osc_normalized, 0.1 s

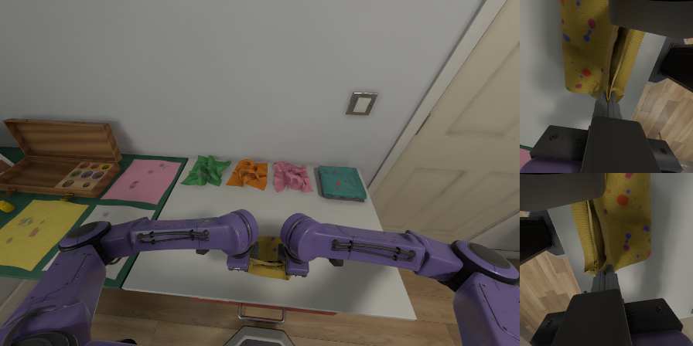R 336 -63 878, 8 0 -100, 100 2 8, 4. L 335 76 878, 9 0 -100, -100 -1 -9, 5. Base. Head 6 46. Camera 130 8 1455, 69 7 -72, 10 -100 0

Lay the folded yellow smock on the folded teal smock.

[0.045, 0.001, 0.040, 0.000, 0.000, 0.000, 1.00, 0.042, 0.000, 0.041, 0.000, 0.000, 0.000, 1.00, 0.000, 0.000, 0.000, 0.000, 0.000]
